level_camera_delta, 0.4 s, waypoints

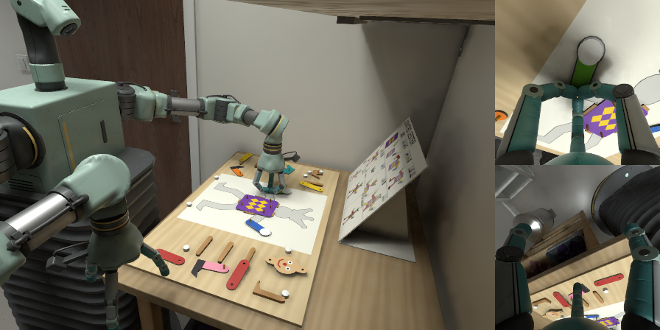R -218 477 421, 0 100 0, -14 0 99, 142, tips 0 -82 147, 71 41 147, -71 41 147. L 94 532 897, 0 100 -1, 76 -1 -65, 2, tips 0 9 132, 8 -4 132, -8 -4 132. Base. Camera 547, 2 44 90, 100 -4 0

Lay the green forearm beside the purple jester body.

R500500499500501500500 L505474502500489500520t500514501i511493500m489493500 B501499500
